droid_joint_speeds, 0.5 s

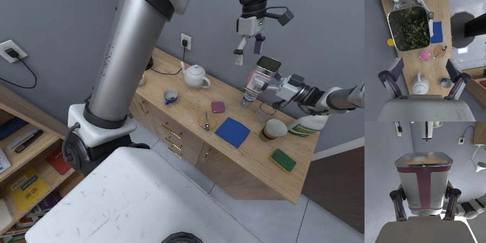R joints 119 -13 82 103 -87 -143, 625 69 307, 1 100 -1, -100 1 0, 73. L joints 143 -5 78 26 -70 70, 608 132 357, -7 -34 -94, -98 22 -1, 96. Torso joints 697. Camera 109 42 673, 39 31 -87, 63 -78 0

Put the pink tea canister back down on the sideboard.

[0.00, 0.00, 0.00, 0.00, 0.00, 0.00, 0.38, 0.02, -0.12, -0.25, 0.13, -0.11, 0.48, 0.00, 0.000]
